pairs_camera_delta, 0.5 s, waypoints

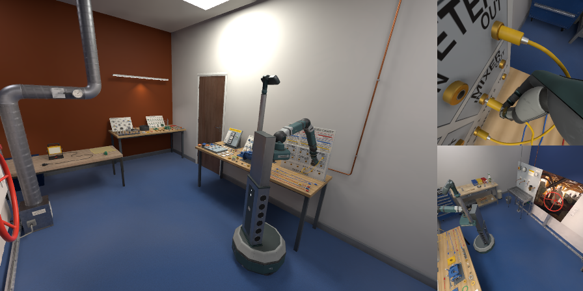R 1078 219 2101, -8 52 85, 53 74 -41, 0, tips 14 38 125, 16 55 126, 7 44 65. Base. Camera 1711, 5 -96 -28

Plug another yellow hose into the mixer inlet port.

position x=+11 y=-7 z=+11 rotation rx=+0.1 ry=+0.0 rz=+0.0 thumb thumb_x=+2 thumb_y=+17 thumb_z=-5 index index_x=+3 index_y=-16 index_z=-6 middle middle_x=+0 middle_y=+1 middle_z=-3 | base forward=+0 left=+0 turn_left=+0.0
